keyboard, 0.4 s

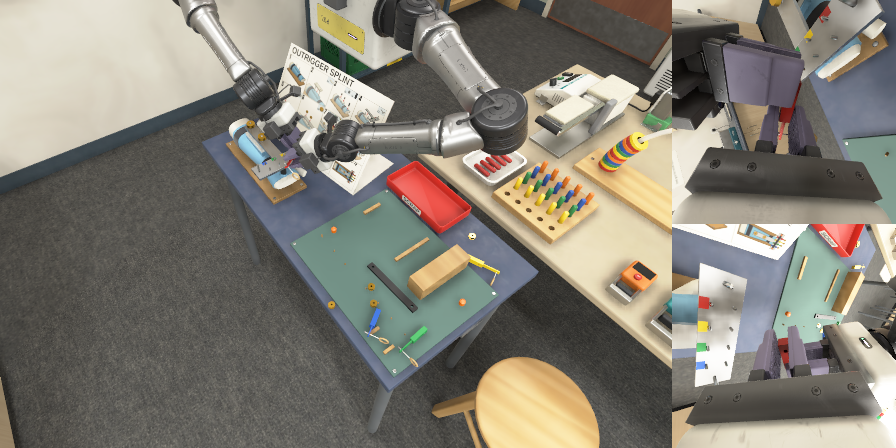R -108 722 801, 55 81 -21, 76 -59 -28, 13. L -113 726 752, -77 58 28, 54 82 -20, 16. Base. Camera 927, 0 80 60, 100 1 0

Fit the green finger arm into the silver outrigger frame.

R> x13 L> z11
